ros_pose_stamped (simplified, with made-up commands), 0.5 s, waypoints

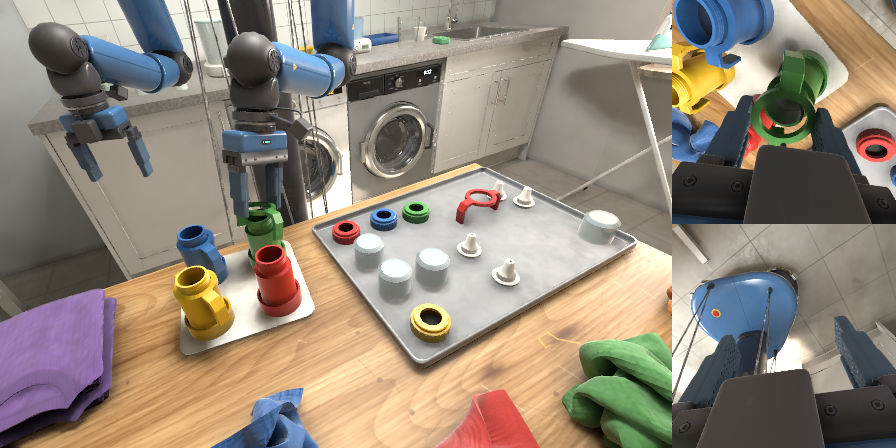R 289 -250 146, 0 0 -100, 0 -100 0, 94. L 441 45 127, 28 -13 -95, -70 65 -30, 59. Base. Camera 928 167 423, -81 1 -58, 7 100 -7
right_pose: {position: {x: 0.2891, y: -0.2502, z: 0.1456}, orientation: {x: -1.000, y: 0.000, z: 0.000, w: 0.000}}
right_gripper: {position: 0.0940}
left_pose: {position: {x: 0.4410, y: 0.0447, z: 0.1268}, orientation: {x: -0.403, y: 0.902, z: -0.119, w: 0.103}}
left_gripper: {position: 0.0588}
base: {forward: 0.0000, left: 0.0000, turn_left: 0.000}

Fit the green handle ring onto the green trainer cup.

right_pose: {position: {x: 0.2888, y: -0.2505, z: 0.1464}, orientation: {x: -1.000, y: 0.000, z: 0.000, w: 0.000}}
left_pose: {position: {x: 0.4459, y: 0.0415, z: 0.1209}, orientation: {x: -0.403, y: 0.902, z: -0.119, w: 0.103}}
left_gripper: {position: 0.0488}
base: {forward: 0.0005, left: -0.0002, turn_left: -0.001}
